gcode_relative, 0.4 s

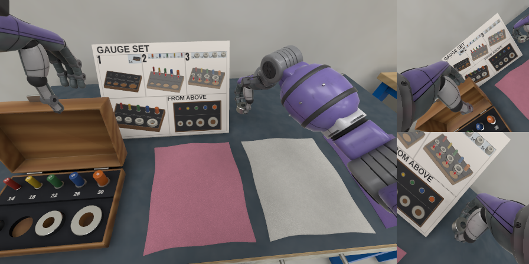R 681 -153 904, 1 0 -100, 97 24 1, 36, tips 15 19 124, 21 69 125, 4 70 126, -12 63 122. L 458 239 1103, 0 0 -100, -100 0 0, 61, tips 15 -9 125, 21 -84 125, 4 -85 125, -12 -85 122. Base. Head 0 46. Camera 176 0 1288, 70 0 -72, 0 -100 0

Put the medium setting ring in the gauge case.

T1 G91 G1 X-66.2 Y32.5 Z10.3 A-0.1 B0.4 C-1.4 S21.1
T2 G91 G1 X0.0 Y0.0 Z0.0 A0.0 B0.0 C0.0 S60.8
